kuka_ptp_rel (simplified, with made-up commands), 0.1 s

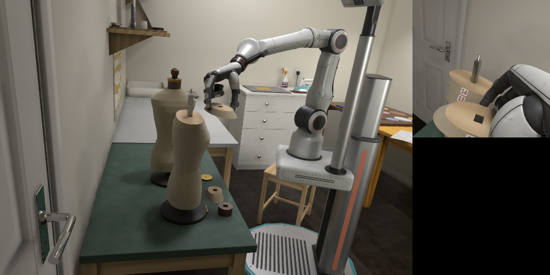R joints -33 -13 117 35 39 -36, 432 409 367, -12 45 -88, 79 58 19, 50, tips 21 18 177, 21 114 178, 9 64 89, -14 61 79, -31 59 73. Torso joints 445. Base. Camera 280 1464 608, 17 -93 -32, -97 -21 8

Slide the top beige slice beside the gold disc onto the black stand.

PTP_REL {A1 -1.43, A2 0.86, A3 -3.44, A4 -5.30, A5 0.37, A6 6.63}
GRIP(35.1)
